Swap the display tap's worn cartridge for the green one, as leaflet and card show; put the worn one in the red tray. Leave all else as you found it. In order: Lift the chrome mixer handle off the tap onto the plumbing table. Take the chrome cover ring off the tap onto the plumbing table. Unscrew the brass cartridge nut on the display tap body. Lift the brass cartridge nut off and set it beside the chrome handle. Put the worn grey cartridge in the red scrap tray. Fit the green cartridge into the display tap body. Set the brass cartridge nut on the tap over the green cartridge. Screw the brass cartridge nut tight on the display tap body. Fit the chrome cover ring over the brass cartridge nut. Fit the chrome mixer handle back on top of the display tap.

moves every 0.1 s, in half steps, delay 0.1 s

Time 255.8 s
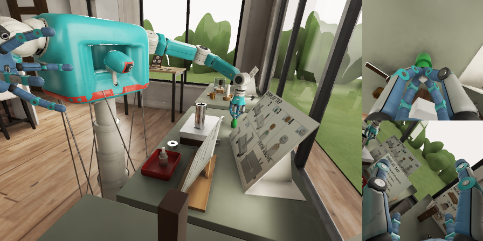C521 R440512343597507522522503402126t500427623i572500623m500572623r428500623e342555362 L584588497500600501583501445004t500509623i507500623m500491624r489500623e532508538

L466436479495496481500
L448424466492494473500
L436420458489492471500t500486492i481500488m500520488r517500490e482440550
L432420452488490474500t500485491i479500486m500522486r519500488
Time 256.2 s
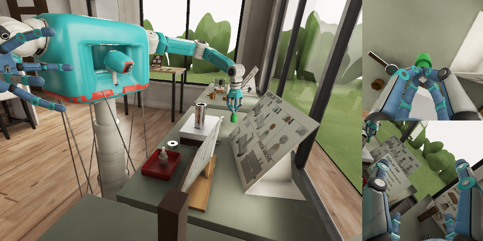C521 R440512343597507522522503402126t500427623i572500623m500572623r428500623e342555362 L578576492513599498584488447004t500509623i507500623m500491624r489500623e529499548

L429422451486488478500t500483489i476500484m500524483r521500486
L430422453486488486500i476500482m500525482r522500485
L432420452487490494500
L431422450490490504500i476500483
